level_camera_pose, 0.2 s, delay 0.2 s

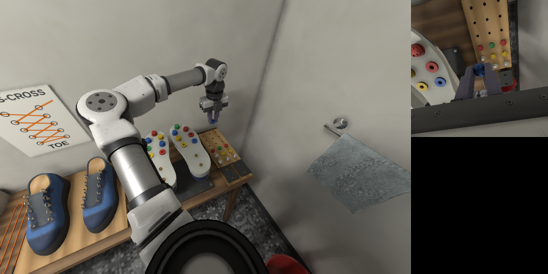R 34 429 524, 0 100 1, 91 0 42, 19. Base. Camera 640, 0 72 70, 100 0 0
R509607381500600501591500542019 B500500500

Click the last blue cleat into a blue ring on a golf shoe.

R492609366500600500591500542000
